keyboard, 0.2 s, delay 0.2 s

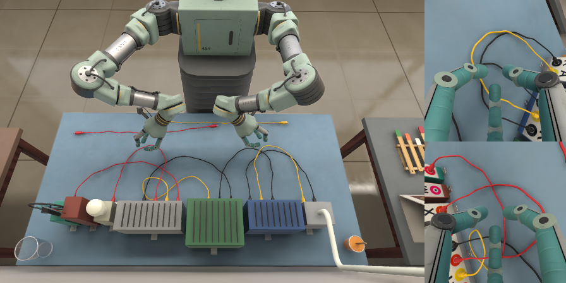R -276 909 426, -60 74 -31, 66 67 33, 24, tips 0 -20 147, 17 10 147, -17 10 146. L 208 906 448, 65 73 -20, 70 -68 -20, 23, tips 0 19 147, 17 -10 146, -17 -10 146. Base. Camera 1007, 1 90 44, 100 -1 0

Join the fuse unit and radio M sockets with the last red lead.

R> a29 f4 w13 e5 L> a17 f2 w15 q5
